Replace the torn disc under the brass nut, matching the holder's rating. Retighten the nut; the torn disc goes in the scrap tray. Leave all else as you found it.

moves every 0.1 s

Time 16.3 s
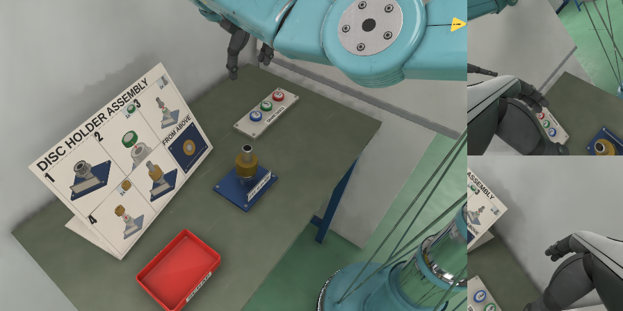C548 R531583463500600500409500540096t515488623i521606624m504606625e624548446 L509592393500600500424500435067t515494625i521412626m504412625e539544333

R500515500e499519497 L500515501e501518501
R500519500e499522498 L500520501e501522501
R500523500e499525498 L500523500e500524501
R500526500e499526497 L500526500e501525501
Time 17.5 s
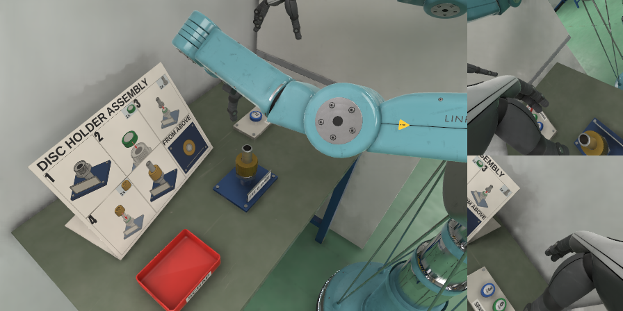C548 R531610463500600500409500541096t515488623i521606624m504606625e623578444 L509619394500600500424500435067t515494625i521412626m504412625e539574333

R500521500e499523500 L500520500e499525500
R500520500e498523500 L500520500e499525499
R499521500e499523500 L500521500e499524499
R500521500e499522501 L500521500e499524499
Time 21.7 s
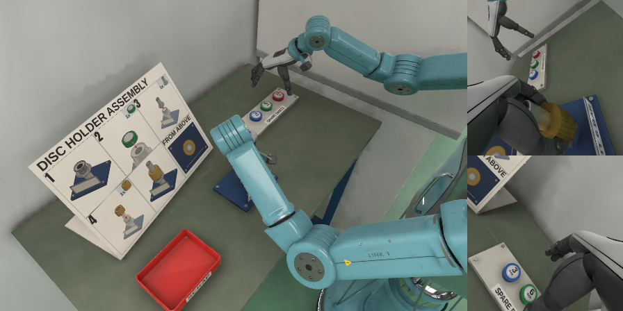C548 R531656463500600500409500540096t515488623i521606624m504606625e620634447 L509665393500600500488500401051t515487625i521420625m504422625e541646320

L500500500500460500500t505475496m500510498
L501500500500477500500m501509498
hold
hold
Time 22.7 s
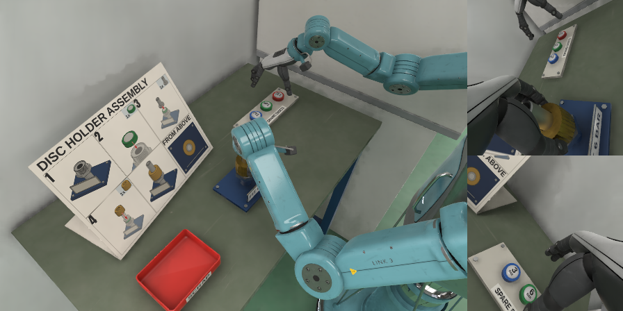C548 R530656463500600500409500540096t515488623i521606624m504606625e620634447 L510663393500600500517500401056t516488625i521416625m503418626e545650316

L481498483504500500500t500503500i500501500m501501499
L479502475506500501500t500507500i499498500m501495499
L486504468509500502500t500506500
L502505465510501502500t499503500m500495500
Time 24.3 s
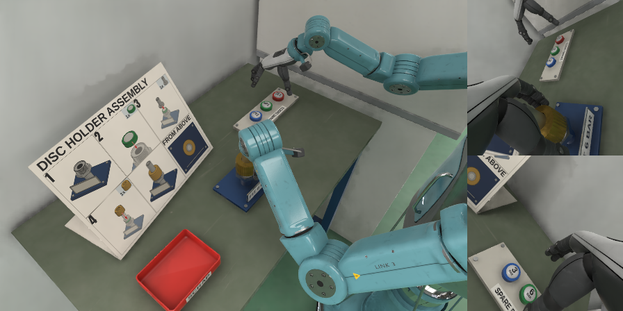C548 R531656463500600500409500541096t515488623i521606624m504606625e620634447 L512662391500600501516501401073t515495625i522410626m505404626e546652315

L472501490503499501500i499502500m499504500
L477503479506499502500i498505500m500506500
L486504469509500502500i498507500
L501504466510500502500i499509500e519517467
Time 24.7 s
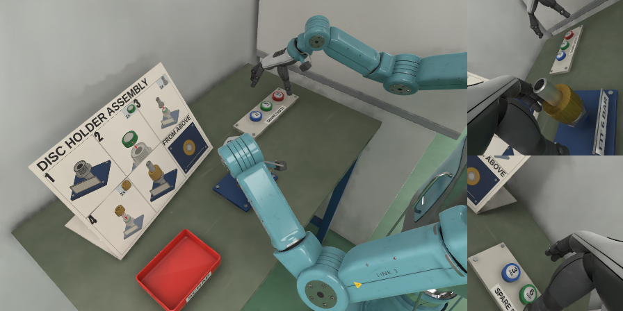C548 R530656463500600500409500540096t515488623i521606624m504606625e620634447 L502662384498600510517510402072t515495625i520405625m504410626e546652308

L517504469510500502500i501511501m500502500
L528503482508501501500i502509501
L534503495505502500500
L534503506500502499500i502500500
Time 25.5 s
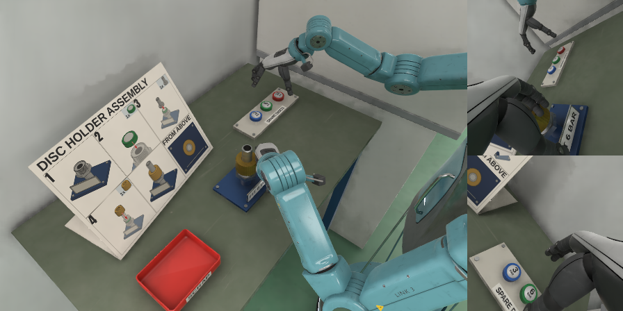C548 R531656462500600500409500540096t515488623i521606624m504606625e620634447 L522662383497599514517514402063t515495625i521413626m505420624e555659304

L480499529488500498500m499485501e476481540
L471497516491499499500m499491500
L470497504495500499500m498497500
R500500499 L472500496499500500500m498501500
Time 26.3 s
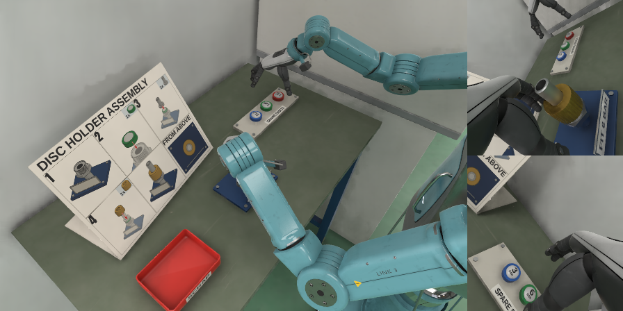C548 R530656463500600500409500540096t515488623i521606624m504606625e620634447 L502662384498600509517510402072t515495625i520405625m504410625e546652309

L517504470510501502500i501511501
L529503482508501501500i502509501
L535503495505502501500i504505500m500501500
L534503505500502500500i503500500e518511498
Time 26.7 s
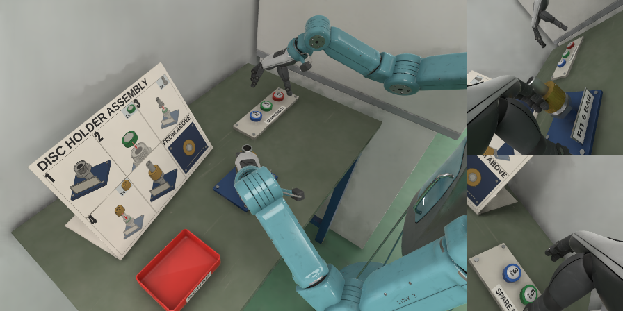C548 R531656462500600500409500540096t515488623i521606624m504606625e620634447 L511662375495597522518522404064t515495625i520418625m503413625e556659298

L531501513496502499500i502497500e509507509
L525500525492502497500i500495500m502494501
L514500534490501497500i500495500m502489502
L496500535488501497500m501485502
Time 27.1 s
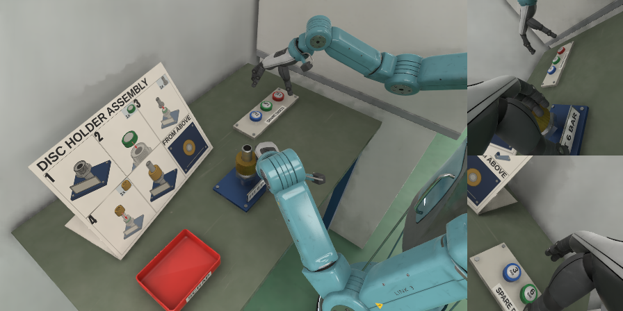C548 R531656462500600500409500540096t515488623i521606624m504606625e620634447 L522661383497599514517514402063t515495625i521413625m506421624e556659305

L481500529488500498500m499485502
L471498515491499499500m499490500
L472498505494500499500m498497500
L481503506m498501500
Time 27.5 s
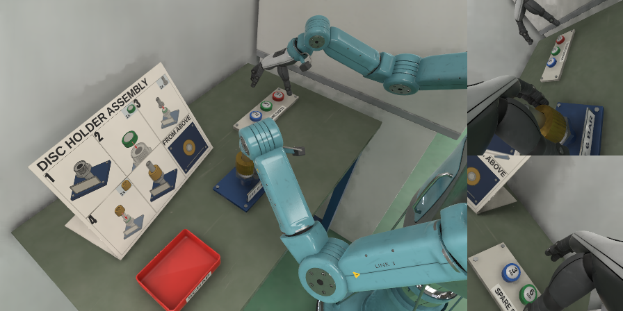C548 R530656463500600500409500540096t515488623i521606624m504606625e620634447 L512661391500600501516500401072t515495625i522410625m505404626e546651316

L489508510m498505500
L496507508i499502500m499506500
Lm500505500
hold
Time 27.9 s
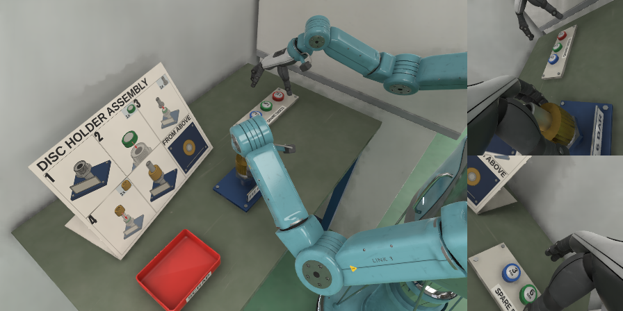C548 R530656463500600500409500540096t515488623i521606624m504606625e620634447 L510663393500600500516500401069t515495625i521412625m504410626e545650319

hold
L502495494
L502491488
L492493488502499500500
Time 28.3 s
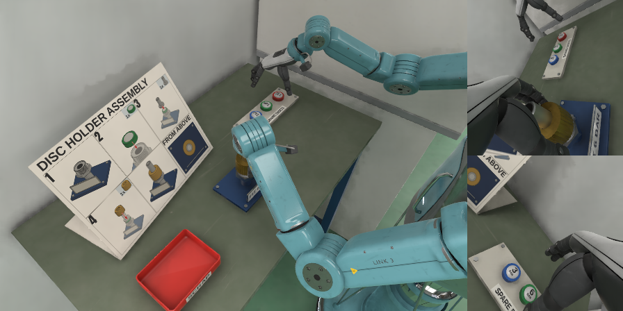C548 R531656463500600500409500540096t515488623i521606624m504606625e620634447 L510661391500600500516500401070t515495625i521410625m504411626e545651317

L481499488504500500500i500502500m500501499
L479502479507500501500
L485503469509500502500i500507501
L501504466510500502500i500510501e518517469
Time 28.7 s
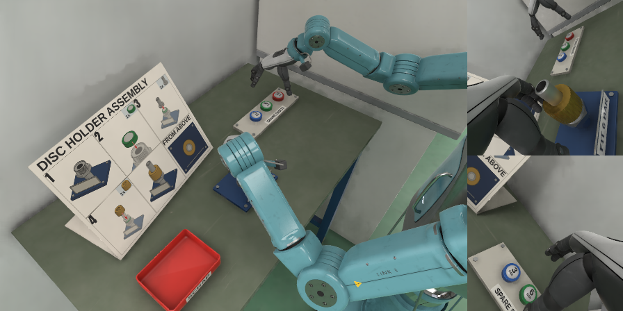C548 R530656463500600500409500540096t515488623i521606624m504606625e620634447 L502661384498600510517510402072t515495625i520404624m504412625e545652309

L517504470510500502500i501512501
L528504482508501501500i502509501
L536503495504502500500i503505501
L544502508499502499500i503500500
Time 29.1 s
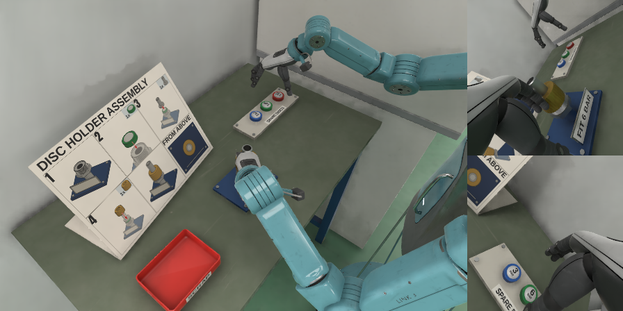C548 R531656462500600500409500540096t515488623i521606624m504606625e620634447 L512662375495598521518522404065t515495625i520417626m503413625e556659299

L546499518494502498500i502497500m501498501
L527499538489501497500i501495500m502493502e491496537
L498497552486501497500m501496501
L470500540488501498500m500499500
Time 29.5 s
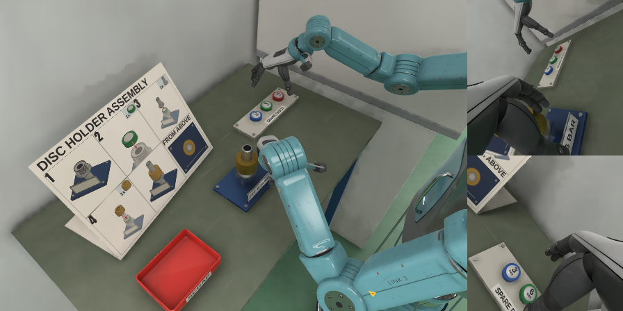C548 R531656463500600500409500541096t515488623i521606624m504606625e620634447 L522661389499600508517508402068t515495625i522413626m504411626e553658312

L455505519491502499500
L467504505496512499500
L487501501499522500500m500501500
L498500500501517501500
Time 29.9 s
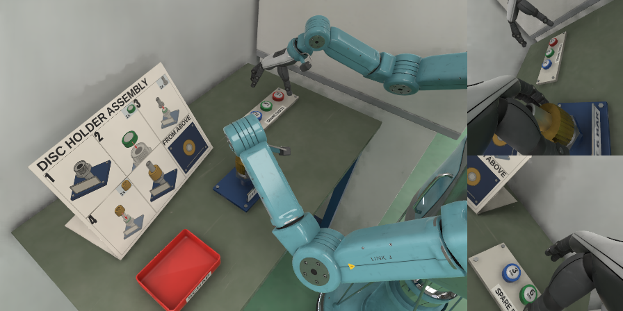C548 R530656462500600500409500540096t515488623i521606624m504606625e620634447 L510663393500600499500499400068t515495625i522412626m504411626e543648320

hold
hold
L500500499500500500500
hold
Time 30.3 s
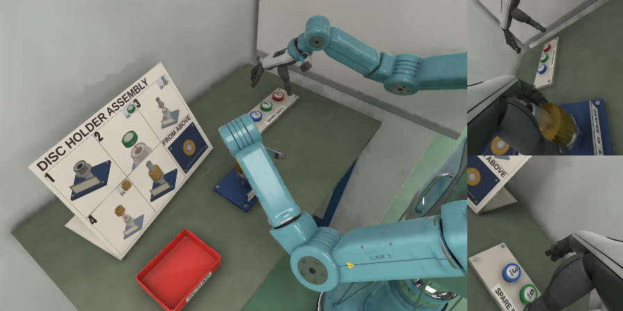C548 R531656462500600500409500540096t515488623i521606624m504606625e620634447 L510663393500600500494500400068t515495625i522412626m504412626e543648319

L500500500e493495492
Le485488483
Le482483479
Le482481479
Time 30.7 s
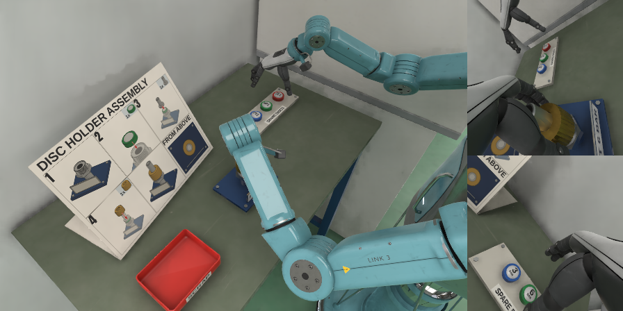C548 R530656462500600500409500540096t515488623i521606624m504606625e620634447 L510662393499600500494500400068t515495625i522412626m504412626e538643313

L500501500e483479481
Le484478483
Le485477485
Le486477486
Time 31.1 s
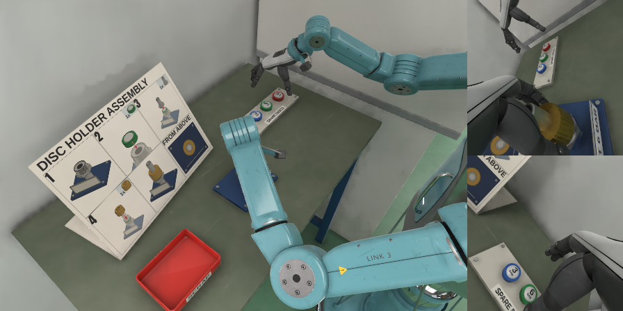C548 R531656462500600500409500540096t515488623i521606624m504606625e620634447 L510663393499600500494500400068t515495625i522412626m504412626e531634306

Le487476488
Le489475490
L500500500500500499500t500499500i499500500m500502500e490476492
Lt500493500i499506500m500508500e494485496
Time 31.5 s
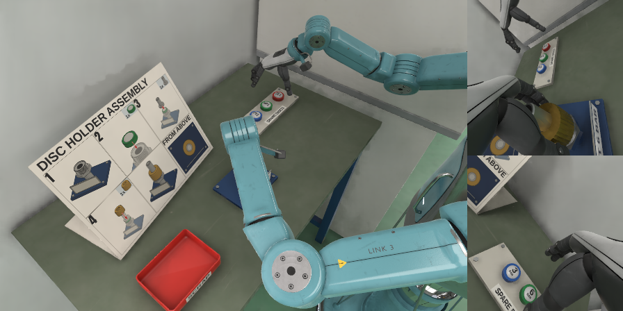C548 R531656462500600500409500540096t515488623i521606624m504606625e620634447 L510663393500600500494500400066t515494625i521413626m504413626e526623302

Lt500489500i500510500m500512500
Lt500490500i500510500m500507500
L500500500500499500500t500502500i500499500m500502500
L500500500500496500500t501492499i500504499m500503499
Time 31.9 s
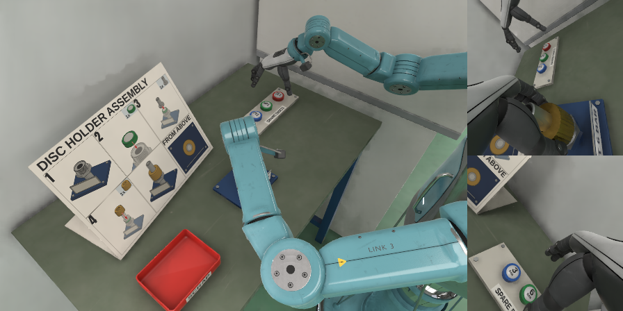C548 R531656463500600500409500540096t515488623i521606624m504606625e620634447 L510663394500600500496500400056t515490625i521418626m504420626e525622301

L500500500500491500500t501480497i500512498m500507498
L500500499500479500500t502470494i499518497m500510497
L501499499500465500500
L501500500500456500500t502470493i499520496m500513497
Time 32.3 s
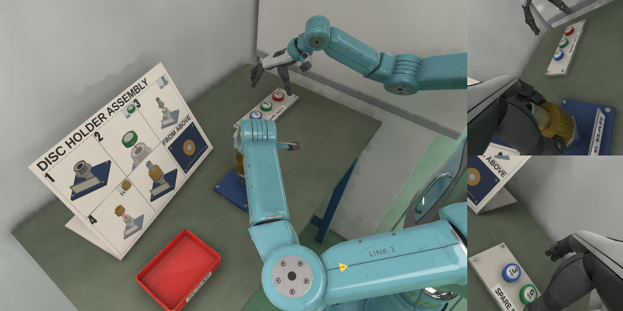C548 R530656462500600500409500540096t515488623i521606624m504606625e620634447 L510663393500600499533499406051t515487624i521420625m504421625e526623299

L500500501500451500500t502471494
L500499501500446500500t502472494
L500499500500442500500i500519497m501511498
L500499500500440501500t501474495i500517497
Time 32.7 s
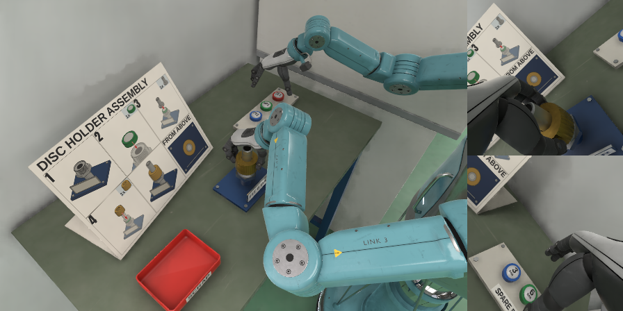C548 R530656462500600500409500540096t515488623i521606624m504606625e620634447 L509663393501600500586499449051t515487624i521420625m503422625e528628308

L500499501499439501500t501475496i500516498m501510498e511509554
L501499501499445500500t501476496i499515498e508496551
L502500502499454500500t501477496m500509498e496468540
L501499501499461500500t502478496i499514498e489450531
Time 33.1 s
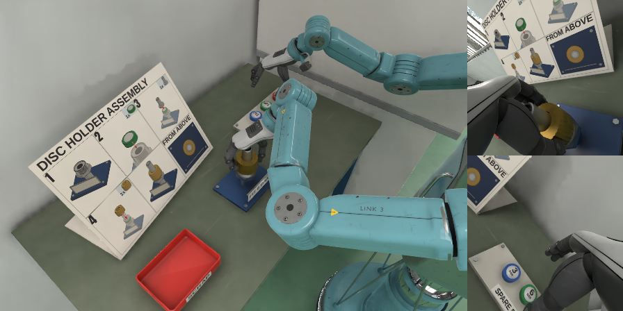C548 R530656462500600500409500540096t515488623i521606624m504606625e620634447 L510663393500600501594500533052t513487624i521420625m504421626e530625328

L500498500499467500500e493453527
L500496500499473500500e499466522
L500493500500480500500t503476496i499516498m501510498e501475516
L500494500500488499500e501483510
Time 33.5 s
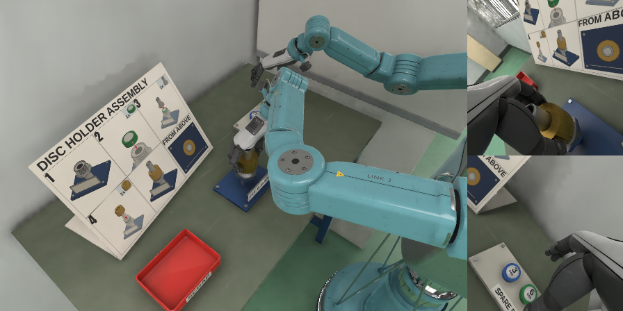C548 R530656463500600500409500540096t515488623i521606624m504606625e620634447 L509661393499600500576500565052t515488624i521420625m504421626e528610337

L500496500500495499500
hold
hold
hold
L500493499t502471494i500519496m500511497
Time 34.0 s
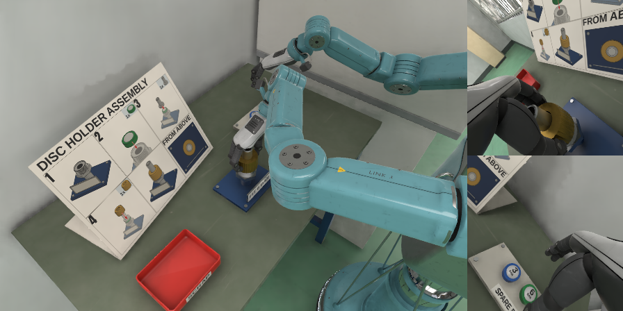C548 R530656462500600500409500540096t515488623i521606624m504606625e620634447 L509661393500600500575500566052t515488624i521420626m504422626e528608338

L500486499500501500500t502470494m500512497e496485497
L500476499500508500500e493473494
L500469499500517500500e492464489
L500461498500526500500e491455478
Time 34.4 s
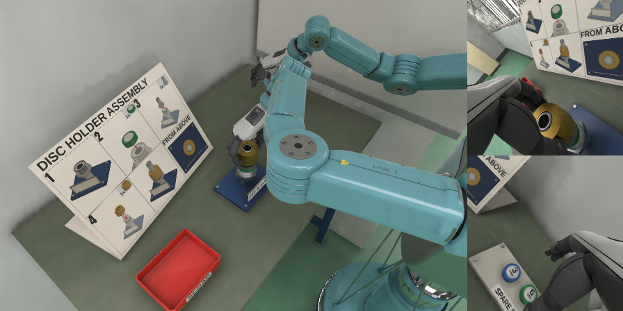C548 R530656463500600500409500540096t515488623i521606624m504606625e620634447 L509652393500600500583500556051t515488624i522421625m504422625e526598335

L500459493500530500500t501470494i499518497m501511497e493448472
L500470475499523499500e492460458
L500484457500513499500t501471494i499517497m501510497e492478449
L500497447500505499500
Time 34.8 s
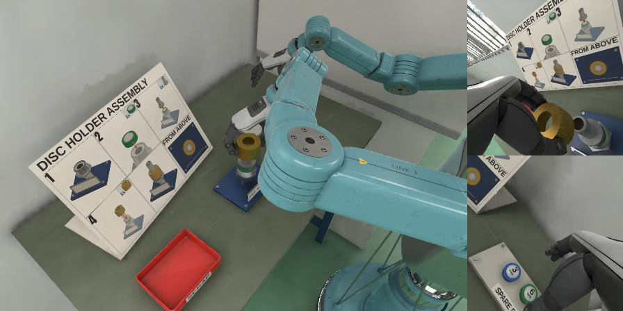C548 R531656463500600500409500540096t515488623i521606624m504606625e620634447 L509640383500600500597500526051t515488624i521421625m504422625e522582318

L500504446
L500517451
L500530458
L500543470
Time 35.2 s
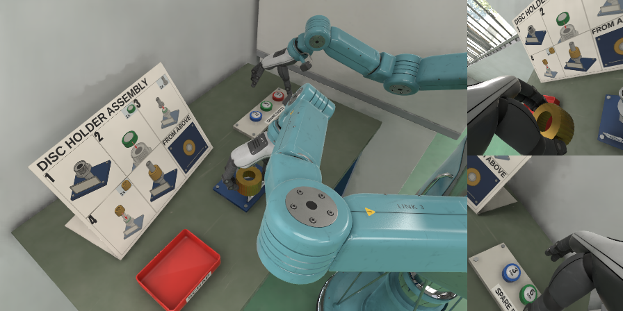C548 R531656462500600500409500540096t515488623i521606624m504606625e620634447 L509647362500600500597500525051t514488624i521421625m504422625e521586297

L500550481t503472495e500520489
L500553491e499523499
L500553497e499529505
L500548499e499526506
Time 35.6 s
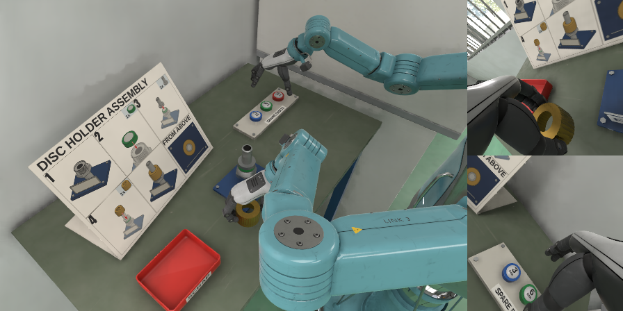C548 R531656463500600500409500540096t515488623i521606624m504606625e620634447 L509669357500600500597500525051t515488624i521421625m504422625e521597296

L500539500e500520507
L501525500e501514506
L501513500e500506502
L500505500
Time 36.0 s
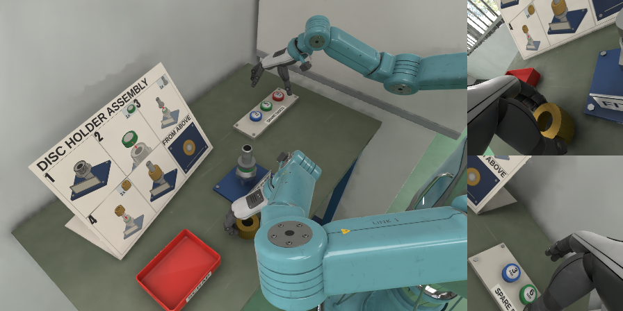C548 R531656462500600500409500540096t515488623i521606624m504606625e620634447 L509682357500600500597500525051t515488624i521421625m504422625e521603298

hold
hold
hold
Lt501479497i499513499m500508499
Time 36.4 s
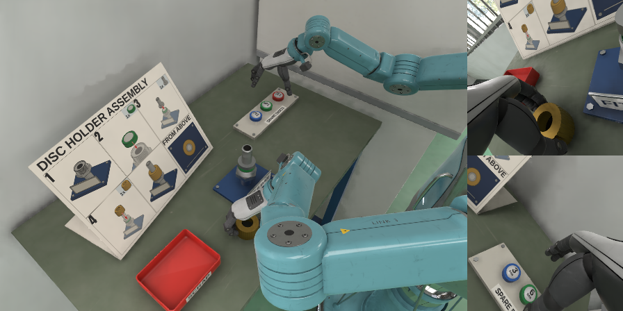C548 R530656462500600500409500540096t515488623i521606624m504606625e620634447 L509682357500600500597500525051t515488624i521421625m504422625e521604298

Lt500493500i500504500m500503500
Lt500501500i500499500m500499500
Lt500501500
Lt500501500i500498500m500498500
Lt500502500i500498500m500498500
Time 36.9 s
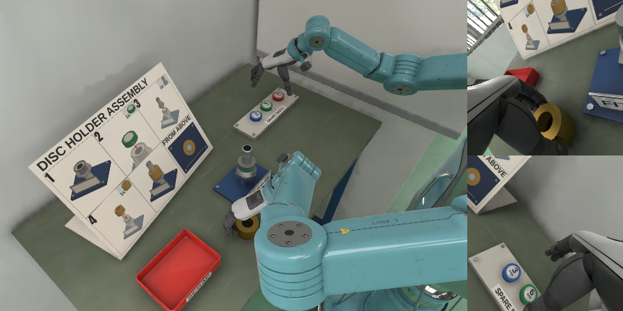C548 R531656462500600500409500540096t515488623i521606624m504606625e620634447 L509682357500600500597500525057t515491625i521418626m504420626e521603298

Lt500505500i500495500m500494500
Li500494500m500493500
Lt500502500i500496500
hold
hold
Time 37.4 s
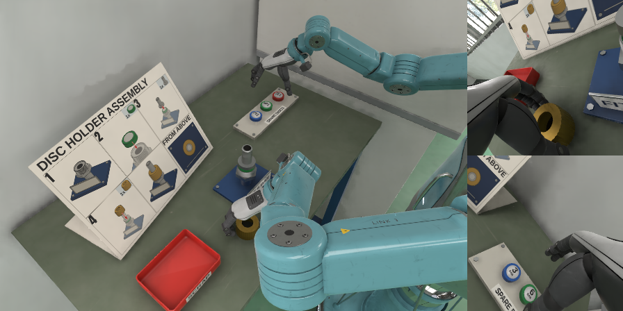C548 R531656462500600500409500540096t515488623i521606624m504606625e620634447 L509682357500600500597500525067t515495625i522413626m504413626e521603298

hold
L500498500t500499500
L500491500
L500481500
L500466500
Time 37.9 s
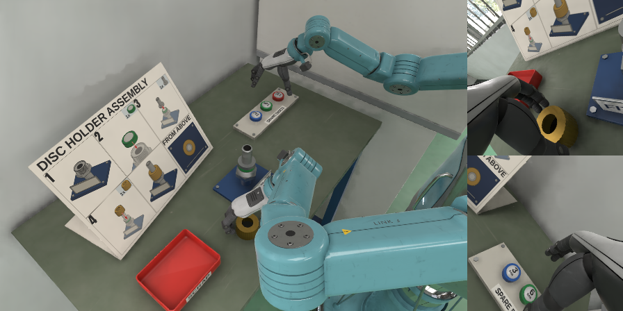C548 R530656463500600500409500540096t515488623i521606624m504606625e620634447 L509678357500600500597500525066t515494625i522413626m504413626e521602297

L500453501500501500500e500476490
L500447506500505500500e501473493
L500447511500509500500e502474496
L500451521500517500500
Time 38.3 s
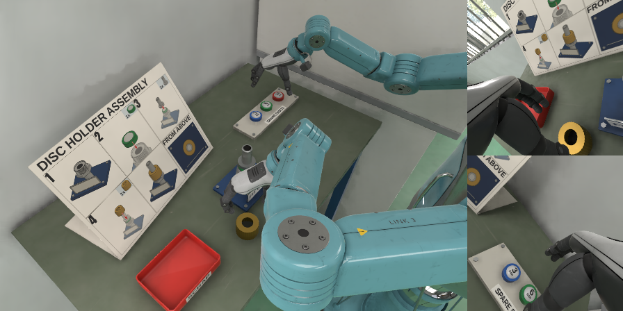C548 R531656463500600500409500540096t515488623i521606624m504606625e620634447 L509656359500600500598500519066t515494625i522413626m504413626e521591294

L500459532500526500500
L500474544499536500500
L500488552500542500500e499493513
L499496553501543500500e499496514
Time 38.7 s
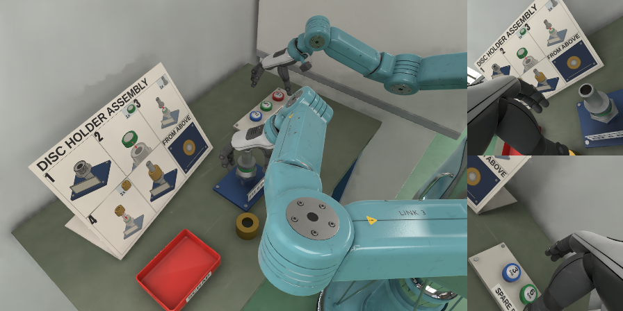C548 R531656462500600500409500540096t515488623i521606624m504606625e620634447 L510644377500600499595500470066t515494625i522413626m504413626e521585297

L500500549501540500500
L500501536501530500500
L500502523501519500500
L500501511501509500500
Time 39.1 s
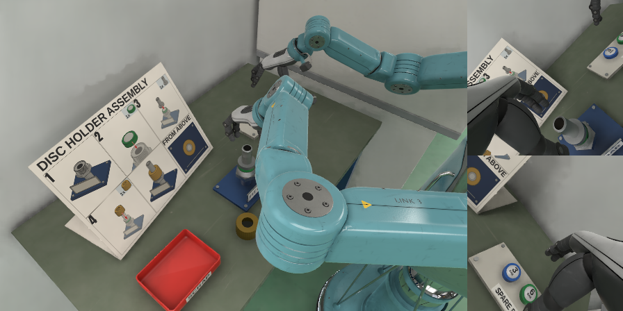C548 R531656463500600500409500540096t515488623i521606624m504606625e620633447 L510644393500600499572500431066t515494625i522413626m504413626e521586303

L500501503501503500500
hold
hold
L500507500t500498500i500502500m500503500
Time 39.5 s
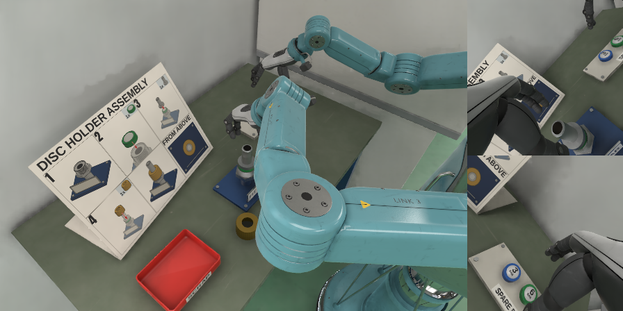C548 R531656462500600500409500540096t515488623i521606624m504606625e620633447 L510644394500600500570500429066t515494625i522413626m504413626e521586303

L500515500t500492500i500507500m500508500
L500521499t500489500i500511500m500512500
L500522500t500489500i500511500m500512500
L500517500t500491500i500505500m500506500
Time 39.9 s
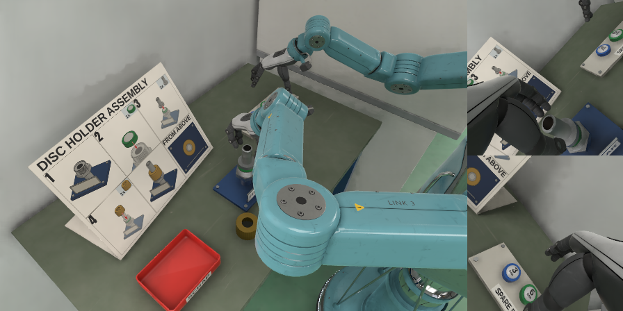C548 R530656462500600500409500540096t515488623i521606624m504606625e620633447 L510652393500600500570500429045t515484625i521423626m504424626e520590304

L500510500t500497500i500505500m500504500
L500505500t500497500
Lt500498499i500504499m500503499
Lt500498500i500501500m500501500
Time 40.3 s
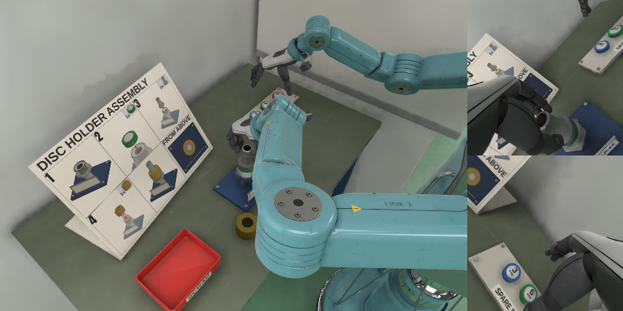C548 R531656462500600500409500540096t515488623i521606624m504606625e620633447 L510655394500600500570500429034t515478624i521429625m504429625e520592304

hold
Lt500498500i500502500m500502500
Lt500493500i500508500m500508500
Lt500489500i500512500m500511500
Lt500494499i500504499m500502499
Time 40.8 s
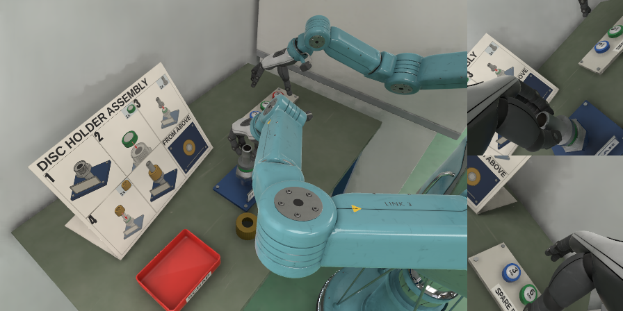C548 R531656462500600500409500540096t515488623i521606624m504606625e620633447 L510655394500600500570500429021t515473625i522436626m504436626e520592304

Lt501487496i499507497m500503498
Lt502478492i499512495m500505497
Li499514495m500507497
Lt502480493i499515495m500508497
